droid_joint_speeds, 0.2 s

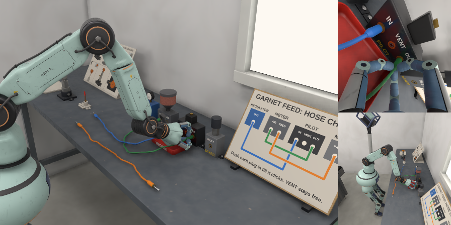R joints 19 45 112 -32 -44 72, 620 -134 889, 85 7 -52, 34 -84 43, 7, tips 0 -11 134, 12 8 128, -9 4 134. Torso joints 291. Base. Camera -89 -1036 1533, 51 75 -42, 83 -56 0

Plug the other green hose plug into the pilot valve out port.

[0.00, 0.00, 0.00, 0.00, 0.00, 0.00, 0.86, 0.000, 0.000, 0.000, 0.000, 0.000, 0.000, 0.000, 0.000, 0.000, 0.000, 0.000, 0.000, 0.00]
